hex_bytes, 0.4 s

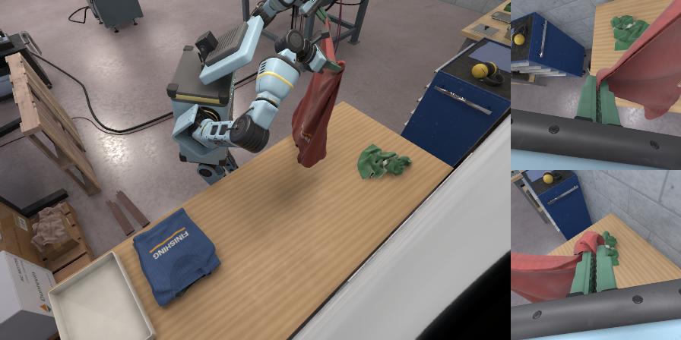R 269 519 839, 84 51 17, 20 0 -98, 4. L 296 522 1206, 69 70 -19, -70 58 -43, 3. Base. Camera 1207, -2 80 60, 100 3 0

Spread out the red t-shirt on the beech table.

800800800800800800FFF800800800800800800FFF7FB7FE800
